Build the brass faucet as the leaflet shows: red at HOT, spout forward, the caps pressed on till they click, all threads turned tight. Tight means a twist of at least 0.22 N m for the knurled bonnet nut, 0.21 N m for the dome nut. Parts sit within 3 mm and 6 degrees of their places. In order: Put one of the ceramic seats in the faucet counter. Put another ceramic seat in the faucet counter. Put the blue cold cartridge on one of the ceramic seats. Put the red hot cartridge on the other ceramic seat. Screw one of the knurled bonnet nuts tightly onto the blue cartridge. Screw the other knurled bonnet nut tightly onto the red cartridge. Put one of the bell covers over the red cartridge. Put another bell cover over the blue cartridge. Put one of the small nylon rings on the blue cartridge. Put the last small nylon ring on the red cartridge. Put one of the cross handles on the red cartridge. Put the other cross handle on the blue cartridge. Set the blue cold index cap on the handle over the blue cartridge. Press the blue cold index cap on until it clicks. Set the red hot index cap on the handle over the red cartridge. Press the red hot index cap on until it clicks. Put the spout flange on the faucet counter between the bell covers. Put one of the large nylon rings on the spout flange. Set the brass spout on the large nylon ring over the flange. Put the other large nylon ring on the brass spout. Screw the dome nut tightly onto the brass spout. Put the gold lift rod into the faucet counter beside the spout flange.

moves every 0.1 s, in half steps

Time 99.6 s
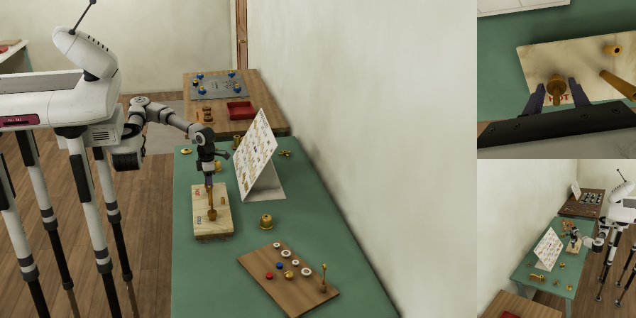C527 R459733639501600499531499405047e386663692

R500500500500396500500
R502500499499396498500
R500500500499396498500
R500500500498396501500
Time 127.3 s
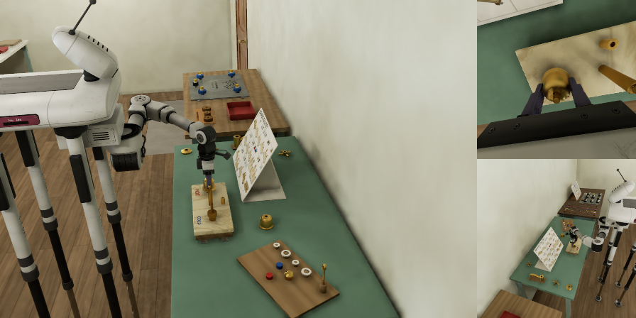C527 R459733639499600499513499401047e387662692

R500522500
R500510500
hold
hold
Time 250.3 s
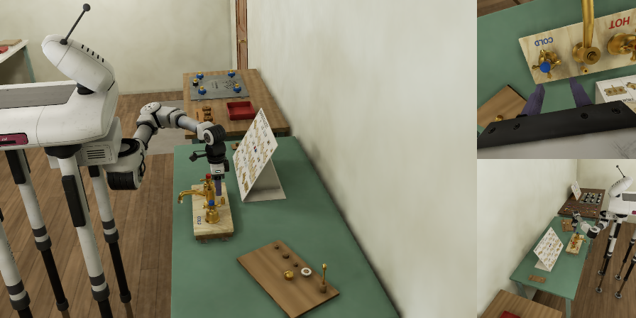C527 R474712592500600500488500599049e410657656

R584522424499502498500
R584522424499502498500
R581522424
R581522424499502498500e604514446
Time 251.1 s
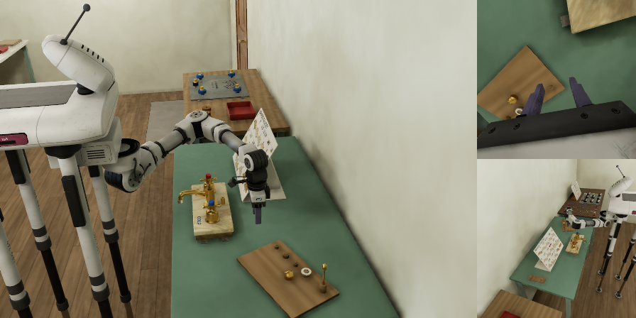C527 R509721559500600499491501600049e456659633

R582522425
R582522425500502500500
R582522425500504500500
R582522425
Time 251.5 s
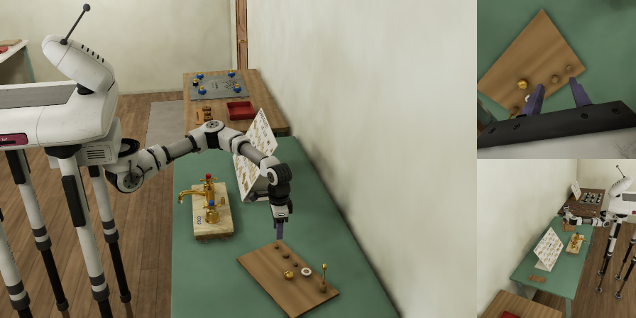C527 R526725542500600499493501600049e471663614

R582522425500502497500
R582522425499502498500
R577522432499502498500
R565522442
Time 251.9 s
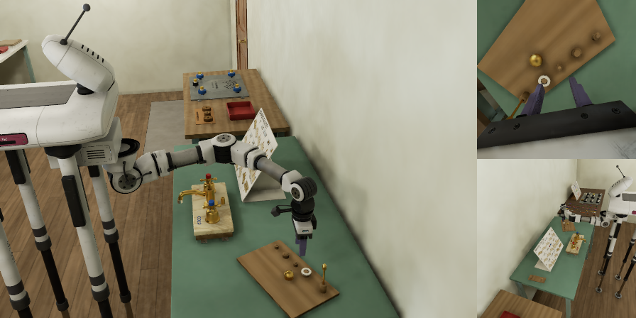C527 R543729526500600499494501600049e481667592

R544524462500502497500
R525526483
R510518498
hold
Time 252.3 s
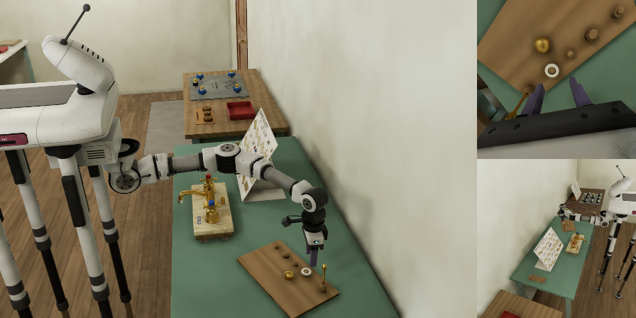C527 R549734520501600499495501600049e483670583

hold
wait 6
R501500502
hold
hold
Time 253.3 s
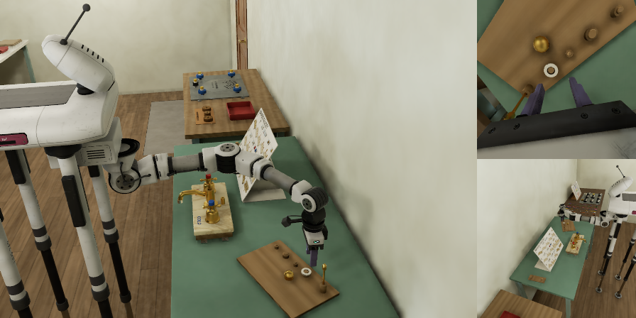C527 R549734521501600499495501600049e483670583

hold
R490518492
R481536487
R482544488
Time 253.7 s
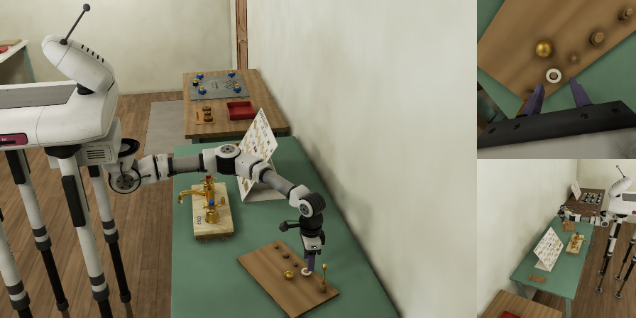C527 R547739519501600499495501600049e483672584

R487540492
R492532496
R499524498
R500512500
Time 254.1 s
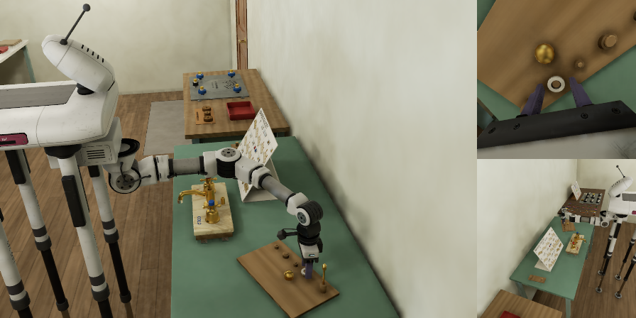C527 R545745519501600499495501600049e483675584

hold
hold
R500498500500500500472
hold
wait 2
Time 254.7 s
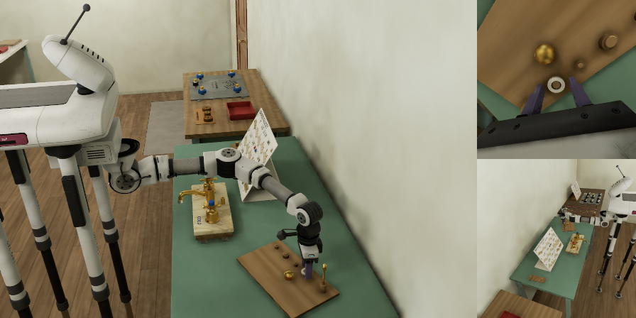C527 R545745518501600499495501600042e483675584

hold
hold
hold
hold
R495474506
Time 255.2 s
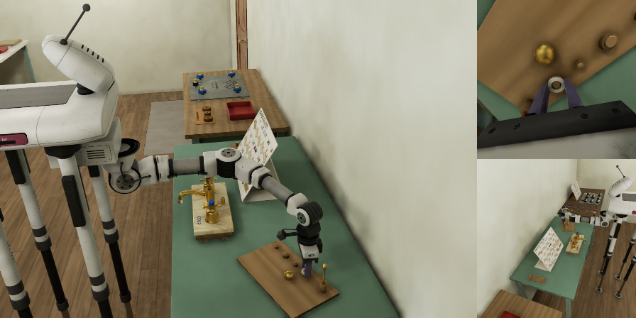C527 R545745519501600499495501600030e483675584

R487448516
R466442541
R443454565498498501500
R433466579e465478603
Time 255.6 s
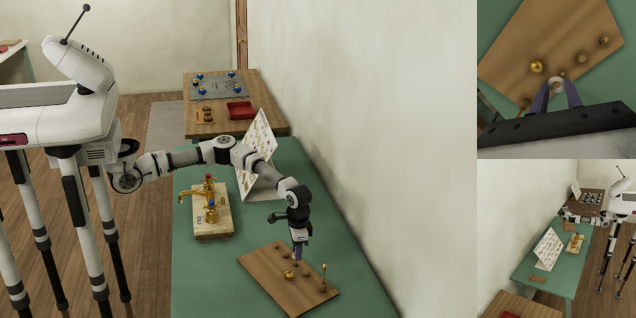C527 R536734529502600499495502600030e480669596

R430472581501498502500e456484602
R428474582501498502500
R428474582
R428474582500498503500
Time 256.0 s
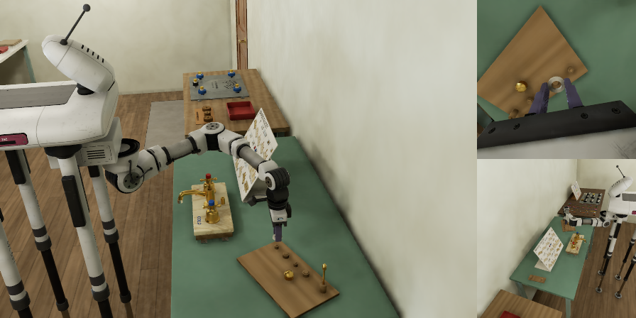C527 R521728546502600499494501600030e469664617

R427476581500496503500
R428476582
R428474582501498502500
R428474582501498502500
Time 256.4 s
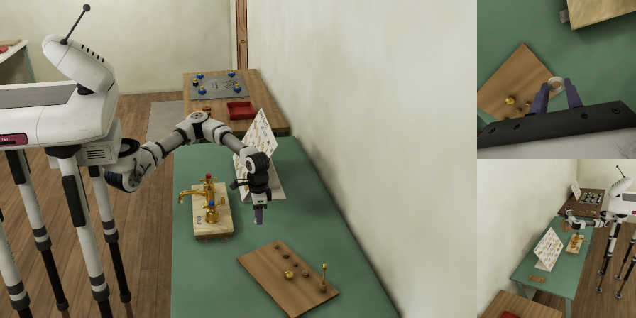C527 R506722564501600499491501600030e454660635

R428474582
R428474582500498503500
R429474579e401496557
R429474579500498500500e396500551
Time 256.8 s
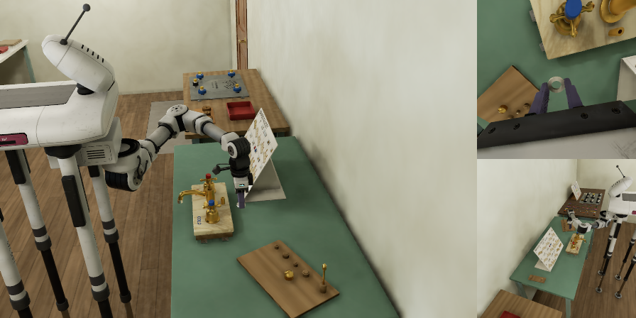C527 R491717581501600499490501600030e434658648

R428476582500498500500
R428476582
R428474582500498503500
R429474579500496503500
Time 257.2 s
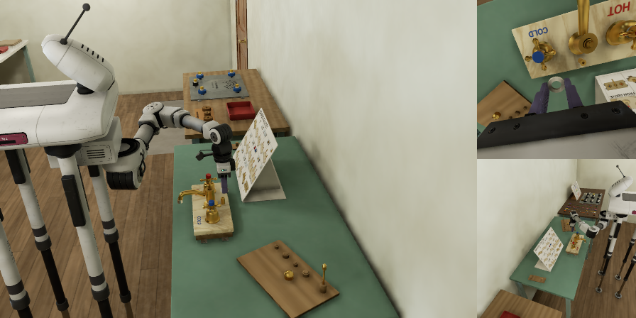C527 R475711599501600499489502599030e409657656

R430478578
R436494572501498502500
R448512561
R468526537
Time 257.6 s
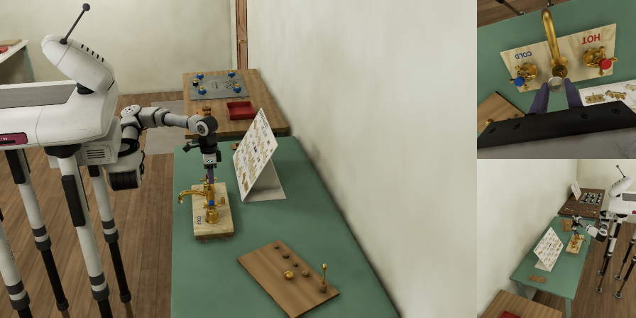C527 R463711613501600499487501599030e386660658

R487528516
R498518504
hold
hold
hold
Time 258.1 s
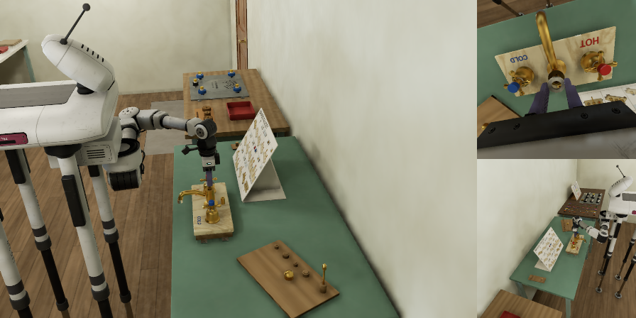C527 R462714614501600499487501599030e383662658

hold
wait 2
R498512501
R498522501
R500524500
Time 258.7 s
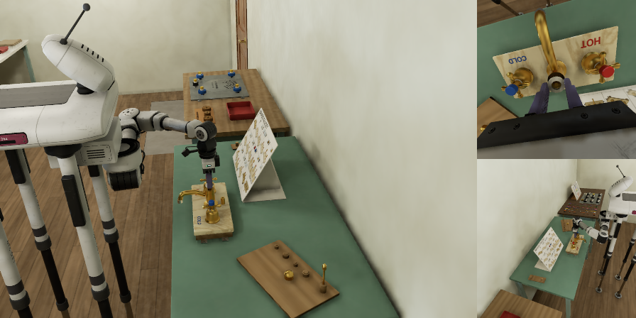C527 R462717614501600499487501599030e383663658

R500522500
R500518500
R500512500
R500506500
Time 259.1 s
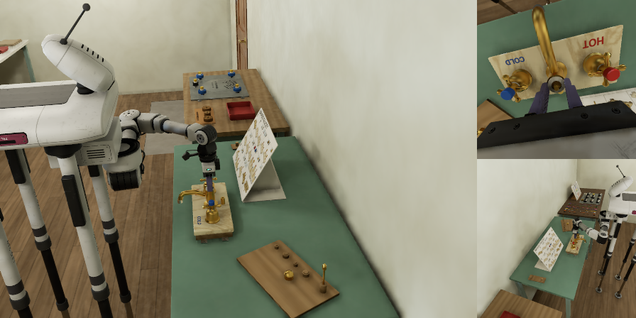C527 R462720614501600499487501599030e383665658

hold
hold
R500502500500500500515
hold
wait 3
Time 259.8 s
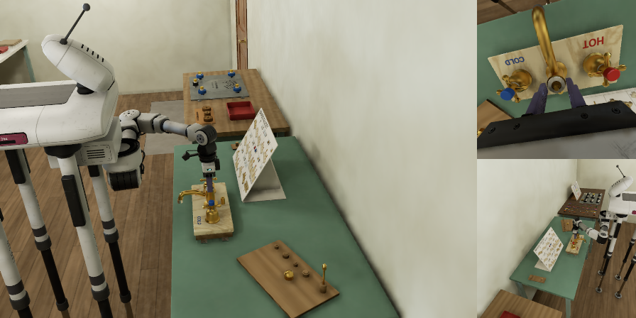C527 R462721614501600499487501599044e383665658

hold
hold
hold
R506472491500506500500e513496501
R516448477500516500500e530480501
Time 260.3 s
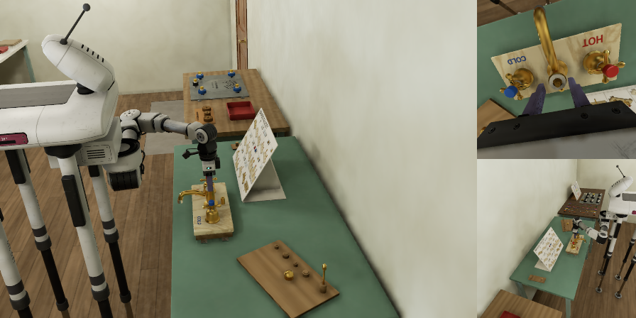C527 R463717612501600499491501600045e384665658

R536454450500526500503e566476503
R554476428500532500500
R564500414500536500500
R564514411500536500500
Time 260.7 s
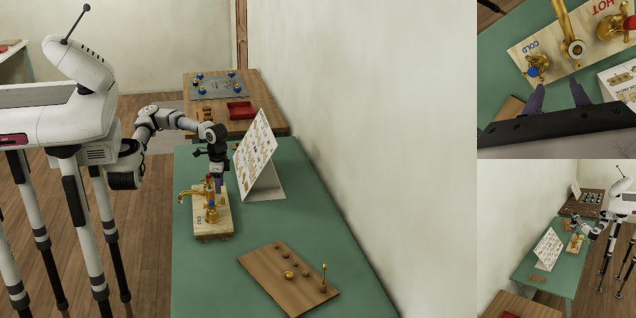C527 R474713597500600499515501599048e403661658

R563522409500536500500
R564522411499534498500
R564522411499534498500
R563522412502536499500
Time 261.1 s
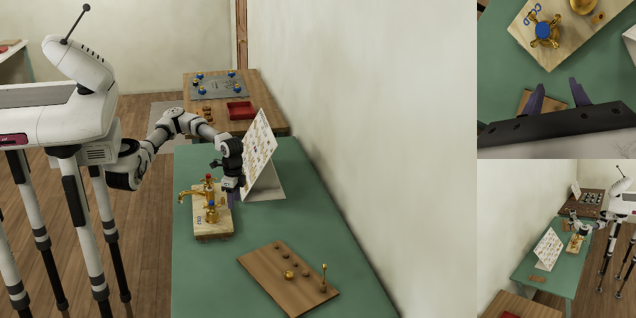C527 R488718578500600499540501592048e430661651

R564522411502536499500
R564522411499534498500
R563522412499534498500e592522436
R563522412499536498500
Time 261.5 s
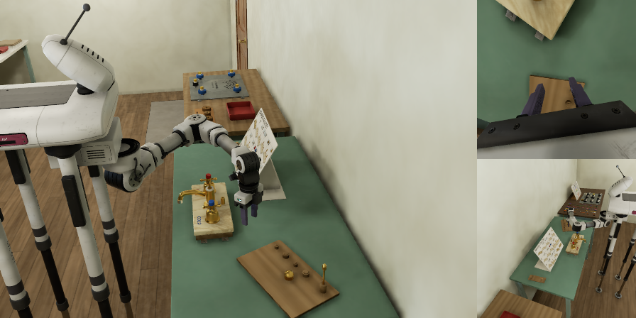C527 R500722561500600500560500580048e452664637

R563522412499536498500
R564522411499534498500
R564520411500534500500
R563522412500536500500
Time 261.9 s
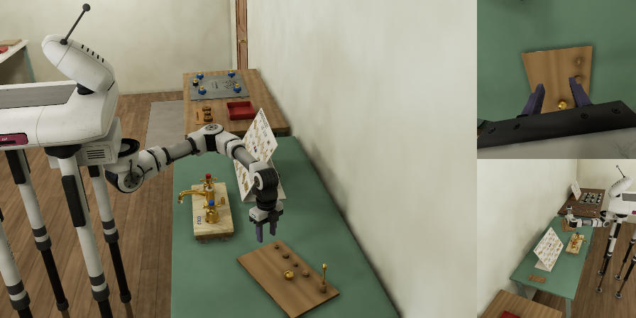C527 R515727539500600499581500559048e468667620

R563522412499536498500
R564522414499534498500
R560520421500532497500
R551520433500528497500
